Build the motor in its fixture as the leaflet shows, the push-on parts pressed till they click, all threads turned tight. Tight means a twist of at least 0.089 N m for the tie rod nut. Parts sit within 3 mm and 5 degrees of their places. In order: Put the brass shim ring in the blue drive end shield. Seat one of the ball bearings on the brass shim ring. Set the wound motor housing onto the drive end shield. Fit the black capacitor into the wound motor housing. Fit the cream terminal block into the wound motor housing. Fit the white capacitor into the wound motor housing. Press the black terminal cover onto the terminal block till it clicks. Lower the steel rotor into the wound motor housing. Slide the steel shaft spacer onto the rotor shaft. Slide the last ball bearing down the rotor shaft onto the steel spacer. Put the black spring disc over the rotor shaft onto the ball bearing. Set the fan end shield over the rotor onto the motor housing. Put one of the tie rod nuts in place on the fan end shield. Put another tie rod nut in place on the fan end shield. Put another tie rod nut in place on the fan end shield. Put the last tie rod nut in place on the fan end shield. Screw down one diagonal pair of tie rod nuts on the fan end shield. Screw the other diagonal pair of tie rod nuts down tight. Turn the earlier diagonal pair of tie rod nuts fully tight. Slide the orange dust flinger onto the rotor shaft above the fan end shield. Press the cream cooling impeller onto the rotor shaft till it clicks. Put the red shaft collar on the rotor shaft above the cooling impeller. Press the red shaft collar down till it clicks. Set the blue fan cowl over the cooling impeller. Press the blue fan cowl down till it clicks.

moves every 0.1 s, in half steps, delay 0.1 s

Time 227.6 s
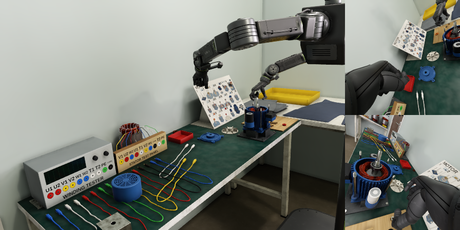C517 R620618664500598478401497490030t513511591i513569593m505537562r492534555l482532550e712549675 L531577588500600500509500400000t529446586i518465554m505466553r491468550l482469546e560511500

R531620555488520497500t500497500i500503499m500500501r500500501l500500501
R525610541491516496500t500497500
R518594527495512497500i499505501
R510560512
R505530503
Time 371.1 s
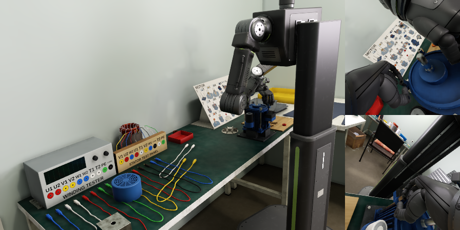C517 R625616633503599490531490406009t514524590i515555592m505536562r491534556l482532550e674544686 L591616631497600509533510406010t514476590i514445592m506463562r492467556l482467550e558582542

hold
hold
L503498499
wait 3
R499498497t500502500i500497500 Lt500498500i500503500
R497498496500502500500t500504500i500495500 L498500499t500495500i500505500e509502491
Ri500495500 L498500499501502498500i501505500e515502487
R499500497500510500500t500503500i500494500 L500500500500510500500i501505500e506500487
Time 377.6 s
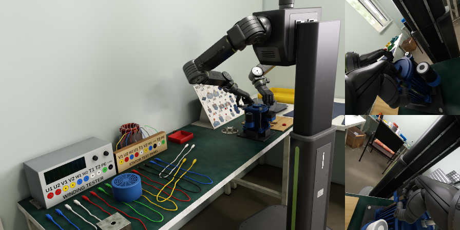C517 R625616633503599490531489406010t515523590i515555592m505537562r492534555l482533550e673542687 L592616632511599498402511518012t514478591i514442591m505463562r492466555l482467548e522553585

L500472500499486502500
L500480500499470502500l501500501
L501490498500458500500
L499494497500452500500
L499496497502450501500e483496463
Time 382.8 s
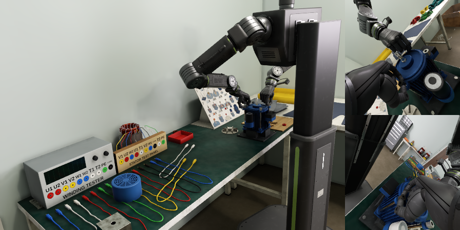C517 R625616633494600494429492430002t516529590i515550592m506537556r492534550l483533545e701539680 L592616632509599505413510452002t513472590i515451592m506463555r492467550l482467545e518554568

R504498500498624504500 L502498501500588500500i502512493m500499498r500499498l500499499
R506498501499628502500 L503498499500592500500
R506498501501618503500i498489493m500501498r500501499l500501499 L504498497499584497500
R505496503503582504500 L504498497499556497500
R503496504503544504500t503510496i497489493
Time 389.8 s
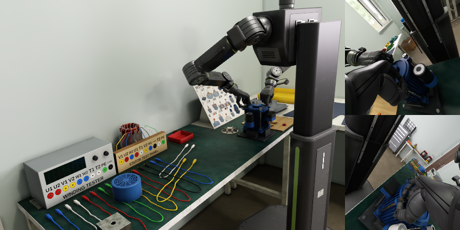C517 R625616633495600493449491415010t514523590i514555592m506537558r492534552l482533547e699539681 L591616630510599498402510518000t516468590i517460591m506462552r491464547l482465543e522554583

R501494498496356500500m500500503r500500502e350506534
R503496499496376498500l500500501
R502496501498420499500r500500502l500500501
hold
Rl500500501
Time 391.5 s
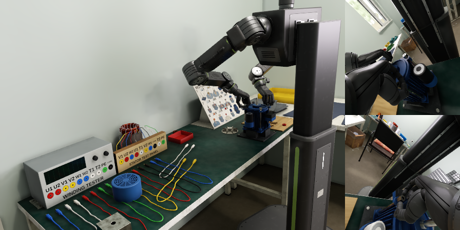C517 R625616632503599490531490405010t514523590i514555592m506537562r492533556l482532550e671539688 L591616630510599498402511518000t516467590i517460591m506462552r491464547l482465543e522553583

Lt498508500i498486501m500501509r500501505l501502506
Lt499509501i498485501r500501504l500501504
Li497484503
Li497486502m499500502r500500502l500500501
Lt500502500i499496501r500500502l500500501
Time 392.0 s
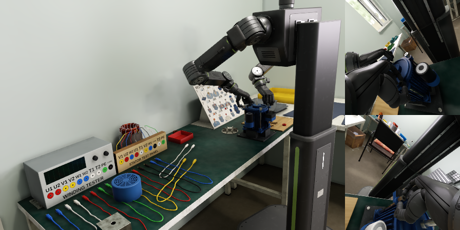C517 R625616633503599490531489405010t514523590i514555592m506537562r492533556l482532550e671539688 L592616632510599499402511518009t515475591i514444591m506463561r492466552l481466548e522553584

L500498496i500502500
L499486493r500500501l500500501
L500472496500498500500r500500501
L500472500500486500500
L501482503500470500500i500501500
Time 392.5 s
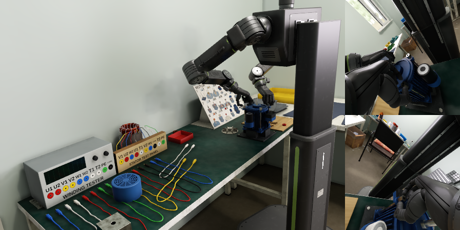C517 R625616632503599490531489406010t514523590i514555592m506537562r492533556l482532550e671539688 L592613632510599498402510517011t515477591i514444592m505464562r492466555l481466549e521553584

L502490501500458500500r500501501
R501498498 L501494498500454500500
L501496498500452500500l501501501
L501496498500452500500
L501496498501452498500
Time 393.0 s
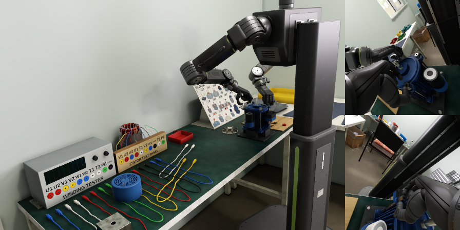C517 R625616632503599490531489406010t514523590i514555592m506537562r492533556l482532550e671539688 L592611633510600501401510487010t515477591i514444592m505464562r492467556l482467550e519552578

L502496501503452499500
L502498501502452501500
L502496501502452501500
L502496501500452500500
L503496499500452500500
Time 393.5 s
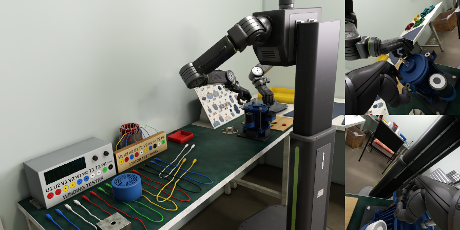C517 R625616633503599490531489406010t514523590i514555592m506537562r492533556l482532550e671539688 L592611633509600505412510454010t515477591i514444592m505464562r492467556l482467550e518554569

L500496500500452500500
L500496500502452501500
L502498501503452499500
L502498501502452501500
L502498501500464500500
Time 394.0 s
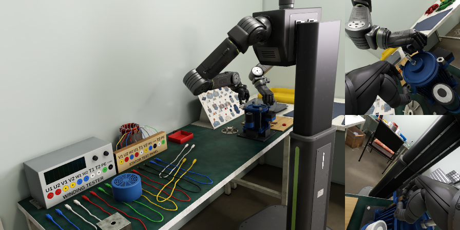C517 R625616633503599490531489406010t514523590i514555592m506537562r492533556l482532550e671539688 L592610634507599508433510426010t515477591i514444592m505464562r492467556l482467550e522560560

L500498500500480500500
hold
hold
hold
hold
hold
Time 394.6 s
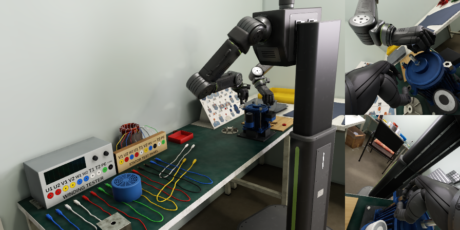C517 R625616633503599490531489406010t514523590i514555592m506537562r492533556l482532550e671539688 L592610634506599508443510419010t515477591i514444592m505464562r492467556l482467550e525564557

hold
L498510490500484500500
L496520485500470500500t500499500i500501500
L496528485502470501500
L499530488502480501500
L499522493502490501500
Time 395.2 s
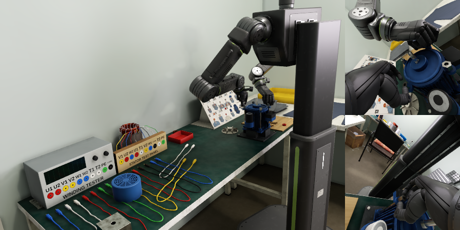C517 R625616633503599490531489406010t514523590i514555592m506537562r492533556l482532550e671539688 L591613632505599509453510412010t515476591i514444592m505464562r492467556l482467550e528567552

hold
L500504500500498500500
hold
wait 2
Rt500505500i501495500 Lt500496500i501505500
L501500498500502500500
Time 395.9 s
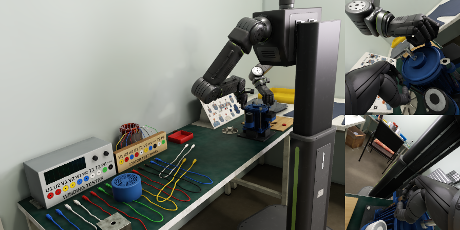C517 R625616633503599490531489406010t514523590i514555592m506537562r492533556l482532550e671539688 L591616632504599510457511410009t515476591i514445592m505464562r492467556l482467550e530568550

Ri501495500 Li501505500
R501500498500502500500i500495500 L501500498500502500500t500498500i500503500
Rt500499500i500498499 L501498498500502500500i500500499
Rt501503497i501494496m500500499r500500498l500501499 Lt500498500
R501500498500502500500t501508495i502490493m500500497l501500498 L501500498500502500500t500499498i501505497r500500499
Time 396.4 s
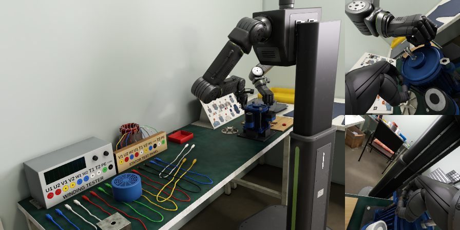C517 R625616632503599490531489405004t514528590i515550592m506537562r492533556l482532550e671539688 L591616632505599509456510411003t515472591i515449593m505464562r492467556l482467550e530568551

R500498500500510500500t501510495i502490494r500500497 L500500500500508500500t501495496i502510495m500500498r500500497l500500498
R500498500500548500500t501511495i502488494m500500497l501500498 L502500501500532500500t501491494i502513493m501500497
R499498502500592500500m500500497r500500498l501500498 L503498499500558500500i502512494l501500498
R501498503500624500500r500500498e625486481 L503498499500576500500t501490495m500500497r500500498l501499498e435432582
R505500504500636500500m500500497r500500498l500500498 L503498499500582500500m500500497r500500498
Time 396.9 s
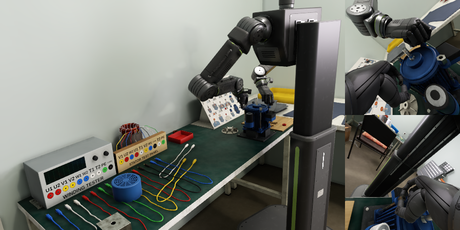C517 R625616632501599490508490401003t515528590i519549592m506537558r492533553l483533547e678539687 L591616632506599508442510419002t515472590i515450591m506464560r492467553l482467548e526565555

R505500503500632500500 L501498498500580500500r500500498l500500498
R504498502497624501500t502510496m500500498r500500498l500500498e617508443 L500498500500574500500t503490495m500500497r500500498l500500498
R503498499496618503500m500500498r500500498 L500498500500572500500
R503498499498618504500 L502498501500574500500m500500498r500500498l500500498
R505498498499622502500 L503498499498576499500
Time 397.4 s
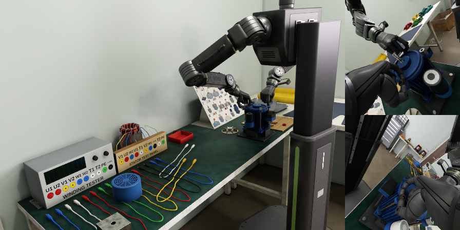C517 R625616633494600493431491428002t514529589i520550592m506537555r492533550l483533545e704539678 L592616632509600505410510458002t513472589i519451591m505463556r492467551l482467546e517551573

R504498500500628500500t503510495i497488492m500501499r499501499l500501499 L504498497499578497500t503490495m500499498r500499498l500499498
R504498502501624503500 L504496497499576497500
R503498504503590504500 L504496497501554498500
R504496502503550504500
Rt504510495i496488491r500501499l500501499 Lt503489495r500499499l500499500
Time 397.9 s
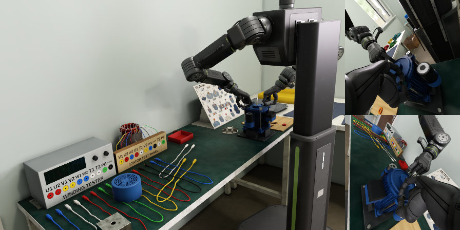C517 R625616633491600499401491506002t514529590i522548592m506538553r492534548l482534544e720552655 L592616632510599499401510511002t514472590i519451591m505463553r492466548l482466543e520549586

R502498501 L501498498
hold
Ri500488492l500501500 Li499511494
Rt500505498i500494497 Lt502495498i499506497
Rt499500500i502500500l500499500 Lt500501500i499500500
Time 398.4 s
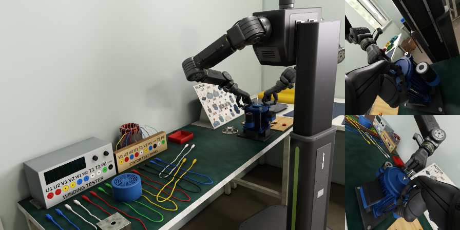C517 R625616634490599502403490520003t518528590i516549592m506538553r492535547l482535543e721553652 L592616632510599499402510519002t514472590i519452592m505462553r492465547l482465543e521549587

Rt498499500i502501500l500499500 L499500497500498500500i499499500
R503498499500498500500t499498500i502501500 L501500498t500502500i500498500
R502500496500474500500t500497500i501502500 L499500497500474500500t500502500i500498500
R500500496500436500500t500496500i500503499 L499500497500436500500t500504500i500495500m500500501r500500501l500501501
R499500497500404500500t500498500 L497500496499404502500
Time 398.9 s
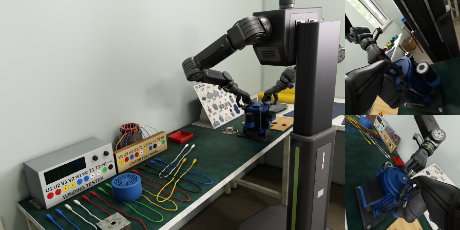C517 R626616634490599502402490516006t517526590i518552593m506538553r492535547l482534543e721552654 L592616632510599499402510515006t514474590i519450592m505462553r492465547l482465543e520550586

R496498498500388500500 L497500496500388500500t500501500i499497500m500501504r500500503l501502502
R496496500499384502500 L500498496501384498500i499497500r500500502
R496496503499384502500t499500500i499501500m500499504r500500502l501499502 L502498496504384497500l500500501
R498496504499384502500t498499500i498501500m500498506r500499505l501499504 L502498496504382497500i498497501r500501501
R499496502498382499500i498500500m500498506 L496498498504380500500l500500501
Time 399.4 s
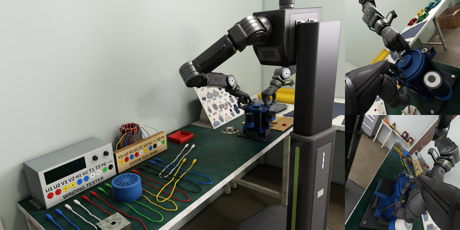C517 R625616633491600495414490451009t517524590i518555592m506538553r492535547l482534543e708541674 L592616632508600504414509450009t514476590i518446591m505463557r492465550l482467545e518555568

R499496497498380499500i498500500m500500505 L495498497504378502500l500500501
R499494493498378499500m500501504r500500502l500500501 L495498497504378502500
R499496493498378499500r500500502l500500501 L495498496504376502500i499501500m500500502r500500502l500500501e637588433
R501496494498380499500t499500500l500500501e371508524 L497498496504378502500m500500504r500500503l501501502e662582446
R500498496498404499500r500500502l500500501 L498498495501402503500i499501500m500500504r500500503l501501502e649564459
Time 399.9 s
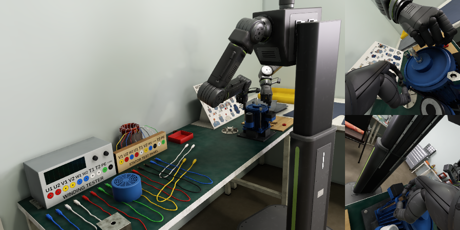C517 R625616633498600491489490401010t515524590i515555592m506537562r492534553l482533547e684538686 L591616632502599510490510401010t514476590i516444592m505464557r492466551l482466546e539574547

R499498497499442497500l500500501 L499500493499438502500m500500503l501501502
R501498498499474497500l500500501 Lr500500502
Rr500500501l500500501 L500502496i499500500m500500501l500500501
Rl500500501 Ll500500501
hold
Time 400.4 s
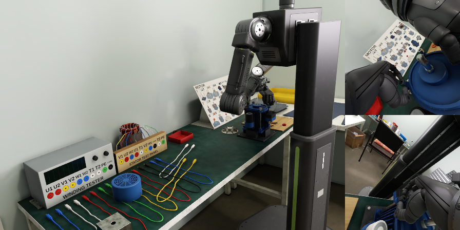C517 R625616633503599490531489406010t514524590i515555592m506537562r492534555l482533549e670539688 L591616631497599510533510406009t514476590i515445592m505464562r492466555l483468549e558582542

Rl501500501 Ll500500501
hold
R498498495
R497498492
hold
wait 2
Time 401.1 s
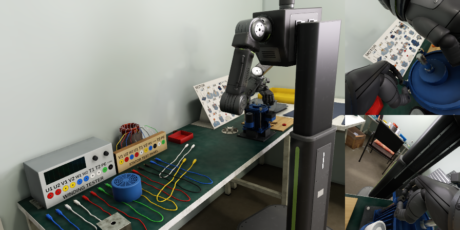C517 R625615632504599490531489406010t514524590i515555592m506537562r492534556l482533550e670539688 L591616631497599510533510406009t514476590i514445592m505464562r492466555l482467550e558582542

Ri500499500 Li500501500
Rt500505500i500495500 Lt501495500i501505500e504500495
R502500501 L500498500500502500500e511502492
R502500501500502500500i500495500 Lt500496500i500505500e514502489
Rt500497500i501495500 L499498497500502500500i500500499e517502488
Rt500498500i500499499 L501500498500502500500t500501499i500503498e517502488
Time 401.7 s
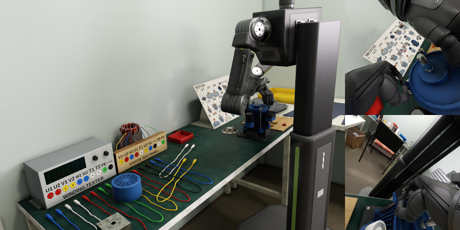C517 R625616632504599490531489406004t514527590i515551592m506537562r492534556l482533550e670539688 L591616632497599510533510406004t515473591i515449592m505464562r492466555l482467550e560583541

R501500498502502501500t501503498i501495497m500500499r500500499l500500499 L499500497t500496497i501507496m500500498r500500498l500499498e517502488
Rt501509496i502492494m500500497r500500497l500500498 L501500498500502500500t501492495i502511494m500500497l500500498e517502488
R500500500500510500500t501511495i502489494 L501500498500510500500t501491495i502511494r500500497l501500498e505498489
R500498500500548500500m500500497l500500498 L501498498502548501500t501490496i502512495m500500497l501500498e442482501
R502498501500592500500t501511495i502488494m500500497r500500498l501500498 L502498501502592501500r500500498
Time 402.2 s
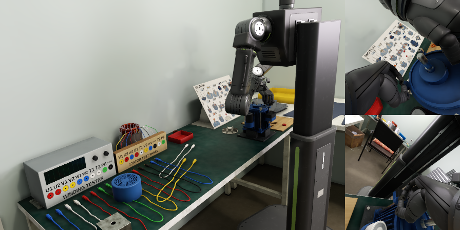C517 R625616632503599490529489405003t514527590i515549591m506537560r492534553l482533548e671539688 L590616632497599510530510405002t515472589i515450591m505464559r492466553l482467548e563583539

R501500503500624500500r500500498 L502500501500624500500m500500497r500500498l500500498
R503500504500636500500t502511495m500500497r500500498l500500498 L502500501500636500500t502490495i502511493r500500498l500500498
R505500504499632502500r500500498l500500498 L500500500498630499500m500500497r500500498
R504498502498624504500 L500500500498622499500
R504498500496618503500m500500498r500500498l500501498e616530421 L500498500498616499500m500500498r499500498l500499498
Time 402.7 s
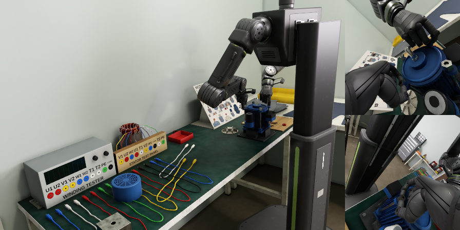C517 R625616633496600492451491413003t514528590i519549592m506537556r492533551l482533545e694538684 L591616632504599509452510413002t513472590i515451592m505464556r492466550l483467545e533571549

R505498498496618503500 L500498500499618497500
R507498499499620502500 L500498500501620498500
R507500499502628501500t503510495m500501498r500501499l500501499 L500498500501626498500t503489495m500499499r500499499l500499499
R506498501502624501500 L501496498501622498500
R505498503503592504500 L501496498499588497500
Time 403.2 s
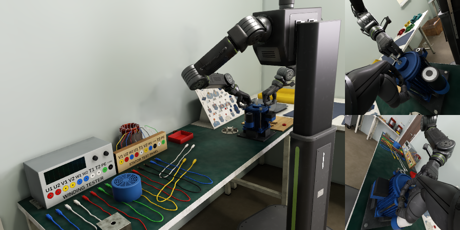C517 R625616633491600497402491480003t513528590i518548592m506537553r492534549l482534543e716547664 L592616632509600502402509480003t515472589i515451592m505463554r491466548l482466543e520556573

hold
Ri499488492r499501499 L501496498
R503498499 Lr500499499
hold
Li502511494
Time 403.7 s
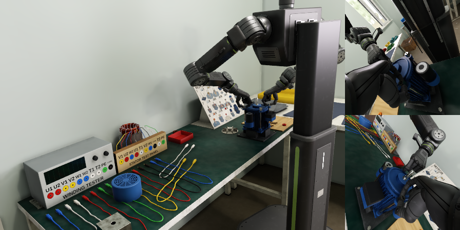C517 R625616633490599502403489520003t515528590i518549592m506538552r491535548l482535543e721553652 L592616632510599498402511518003t515472590i515451592m505463553r492465547l482465543e523555583

Rt501505498i499494497 Lt501495498i501506497
Rt499500500i501500500 Lt500501500i501500500r500501501
R503498499500498500500t500499500i501501500 L501498498500498500500i500499500
Rt500498500i501501500 Lt500502500i500498500
R501500498500470500500t500497500i500501499 L499500497500470500500t500502500i499498500
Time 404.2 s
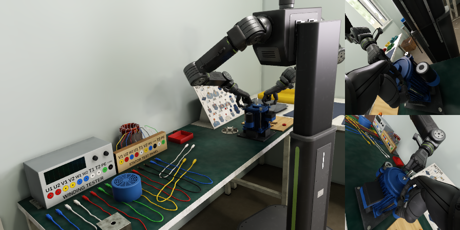C517 R625616634490599502403489520004t515528590i518551593m506538552r491535547l482535543e721553652 L592616632510599498402510518004t515473590i515450592m505463553r492466548l482465543e523555583

R499502497500428500500t500496500i500502499 L496500498500428500500t500503500i500497500
R499500497500394500500t500498500i500503499 L496500498502394501500i500496500m500500501r500500501l500500501
R496498498500382500500 L497500496502382501500t500501500m500501503r500500502l500501502
R497496501499380502500i500502500m500500501r500500501l500500501 L500498496503380499500i499497500
R498496504499380502500i498501500m500499505r500500503l500500502 L500498496504378497500
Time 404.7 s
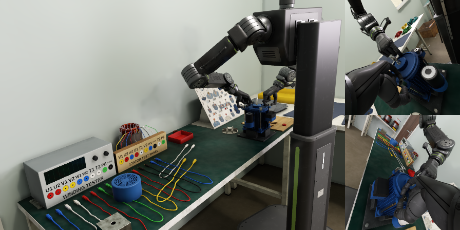C517 R625616632491600497405490469010t515524590i518554592m506538552r491535547l482535543e715546666 L591616632508600503405509469009t515476590i515446591m505463554r492466549l482465544e520556571

R498496504500376500500r500499503l500499502 L502498496504374497500m500500501r500500501l500500501
R499496502500368500500i498500500m500500505r500499506l501498504 L500498496503366499500
R497496496498360499500i498500500m499500505r500499504l500499503e357490559 L497496496504360500500m500500503r500500502l500500501
R499494493496356498500t499500501r500500504l500500503 L495496496504354502500i500501500m500500504l500500501
R499494493496360498500m500499504l500500502 L495496496504358502500m500500505l500500501e702584432
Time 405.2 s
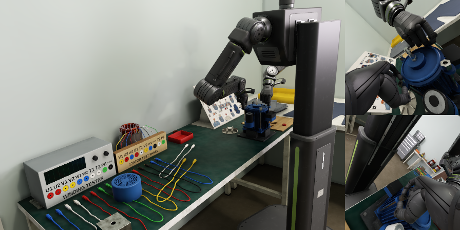C517 R625616633496600492466491406009t515524590i516555592m506537559r491534553l482533547e691538685 L592616632504600509467509406009t515476590i514444592m505464557r492466551l482466546e536572547

R500496496498398499500 L495498493501394503500r500500502l500500501
R499496497498442499500r500500501 L497500492501440503500l500500501
Rl500500501 Lm500500501l500500501
Lr500500503l501501503
hold
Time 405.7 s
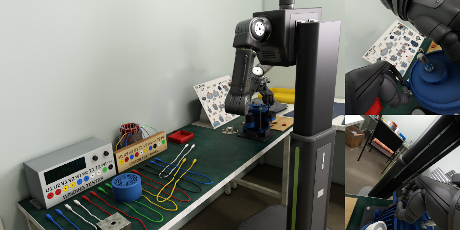C517 R625616632503599490530489405009t514524591i515555592m506536562r491534555l482533549e671539688 L591616632497599510531510406009t515476590i514445592m505464562r492466553l481466547e563583539

hold
Rt500505500i500495500 Lt500496500i501505500e513502495
hold
R501500498500502500500i500495500 L501500498500502500500i501505500e520502490
Rt501497500i501495500 L501498498t500498500i500503500e520500490
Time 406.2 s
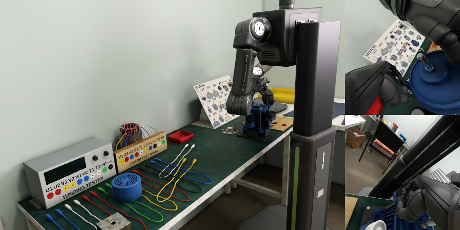C517 R625616632503599490531489406004t514527591i515552592m506536562r491534555l482533550e670539688 L591616631497599510533511406005t515473590i515448592m505464562r492466556l482467550e565583538

Rt501499498i501497498 Lt500502500i500501499
R501500498502510501500t501505497i501494496m500500498r500500498l501500499 L502500496500510500500t500498498i500505497m500500499r500500499
R500500500502548501500t501510495i502490494m500500497l501500498 L500500500500548500500t501493496i502509494m500500497r500500497l500500498
R499500502500592500500t501510495i502490494r500500497e596490491 L501500503500592500500t501490495i502512493
R501500503500624500500t501511495i502488494m500500497l501500498 L502498501500624500500m500500497
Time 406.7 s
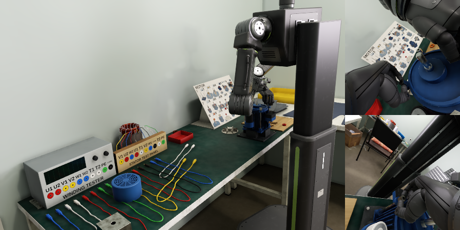C517 R625616632502599490523490403003t515527590i515549591m506536561r491534554l482533549e673539688 L591616632497599510524510404003t515472589i515450591m506464561r492466555l482467549e564583537

R503500504500636500500m500500497r500500498l501500498 L502498501500636500500t502490496m500500497r500500498l501500498
R505498504500632500500r500500498 L500498500500630500500i502511495r500500498
R504498502496624503500m500500497r500500498l500500498 L500498500499622497500m500500497r500500498l501500498
R504498500496620503500i498488493r500500498l500500498e620534418 L500498500499618497500t503489495r500500498l500500498
R505498498496620503500 L500498500499618497500
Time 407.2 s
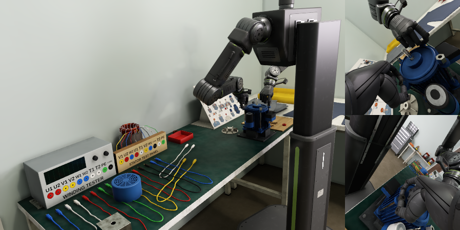C517 R625616633495600493438491422002t515528590i520549592m506536557r492534551l483533546e698537682 L591616632505600508438510422003t513472590i515451592m506464556r492466551l483467546e530568552

R505498498499622502500t502511495m500500498r500500498l500500498 L500498500498620499500i502511494m500500498r500500498l500500498
R506498501502628501500 L501498498498626499500
R505498503501624503500 L503498499499622497500
R505498503503592504500m500501499r500501499l500501499 L503496499500588496500m500499499r499499498l500499499
hold
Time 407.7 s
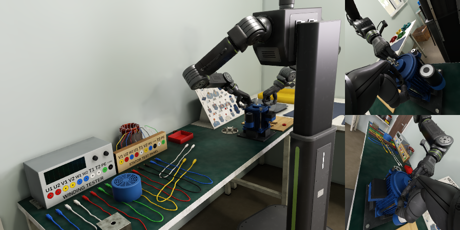C517 R625616633491600499400491498003t515528590i515549592m506536554r492534549l482533544e719550659 L592616632509600500400509498002t514472590i515451592m506464554r492466549l483467544e522557577

R504498502
hold
Rr500501499l500501500
Rt500510495i502489493 Lr500499500l500499500
Rt500505498i501494497 Lt501495498i501505498
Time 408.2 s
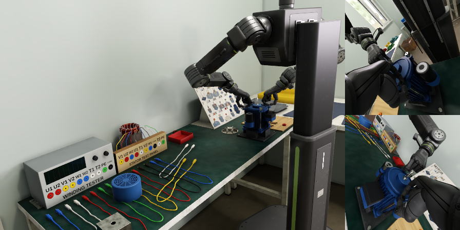C517 R625616633490599502403490520003t516528590i515549592m506537553r492535548l482535543e721553652 L592616632511599498402511518003t515472590i515451592m506463553r491465547l482466543e524557582

Rt500499500i501500500r500499501l500499500 L499498497t500501500i500500501r500501500l500501500
R503498499500498500500i500501500 Li500499500r500501500l500501500
Rt500498500i500502500 L499500497502498501500t500502500i500498499
R501500498500470500500t500497500i500502499 L499500497502470501500t500503500i500498499
R499502497500428500500t500496500i500503499 L499500497499428502500t500504500i500497499
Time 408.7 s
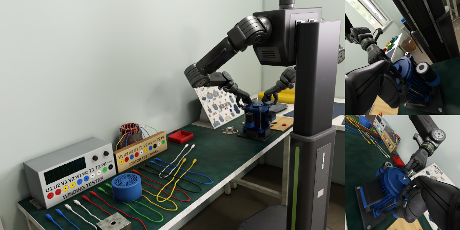C517 R626616634490599502402490519005t516527590i515551593m506537553r492534548l481534543e721553652 L592616632511599498402511518005t515473590i515449593m506463553r492466548l482466543e523557582

R497500496500394500500t500498500 L497500496500394500500t500502500i499497500
R496498498499382502500i499502500 L497500496501382498500i499497500m500500501r500500501l501500501
R496496500499380502500 L497498496503380499500i499497501
R496496503499380502500 L500498496503378499500
R498496504500376500500 L502498496503374499500i499497501
